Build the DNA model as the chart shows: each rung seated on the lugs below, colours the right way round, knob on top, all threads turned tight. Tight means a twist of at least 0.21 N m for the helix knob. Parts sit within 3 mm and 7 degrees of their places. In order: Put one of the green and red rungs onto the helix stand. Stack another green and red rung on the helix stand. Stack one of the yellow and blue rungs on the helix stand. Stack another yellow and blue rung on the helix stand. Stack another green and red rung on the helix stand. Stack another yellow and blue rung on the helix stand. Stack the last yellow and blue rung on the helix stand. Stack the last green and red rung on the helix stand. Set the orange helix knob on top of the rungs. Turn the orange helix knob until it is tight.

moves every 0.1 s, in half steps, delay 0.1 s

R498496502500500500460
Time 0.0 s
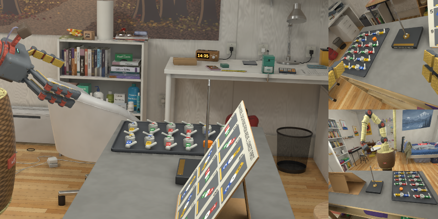C513 R445561572575540553536542417132e373440578

R502488506500498500460
R506474512498496500460
R519472529496492498500
R534480549494488498460
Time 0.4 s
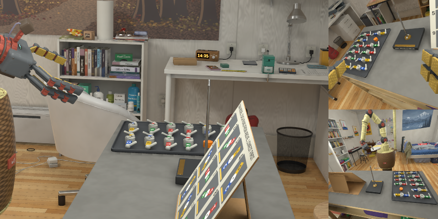C513 R447557574574540554539541417121e373438582

R552492570494484498460
R565498584492482498460
R571504594492482498460
R571506600492482496460
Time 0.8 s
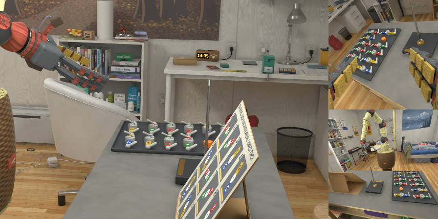C513 R461557591566543561549537421085e381438589

R571506600492480496460
R571506600492480496500
R573506598492482496500
R571508598492482496500
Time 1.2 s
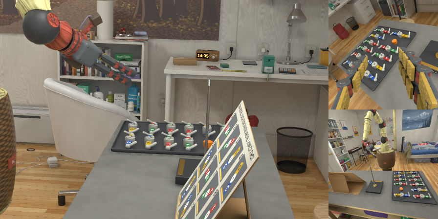C513 R477560613558545568561531427048e391439596

R573510598492482494500
R575510599492482494500
R575512597492480494500
R575512595492480494500
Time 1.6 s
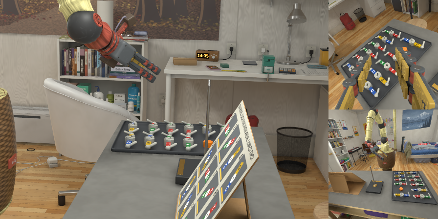C513 R493562634549548573572525436045e403443603

R575514595492480494500
R575516593494480494500
R575520591494480494500
R577524589494480494500
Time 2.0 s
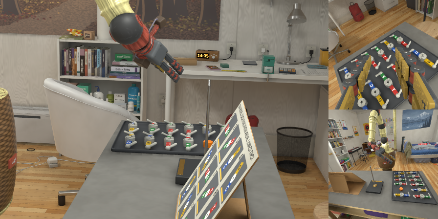C513 R509567654538550578582519447045e418450610

R579526587492478492500
R579532585492478492500
R579536581494478492500
R579540577494478492500
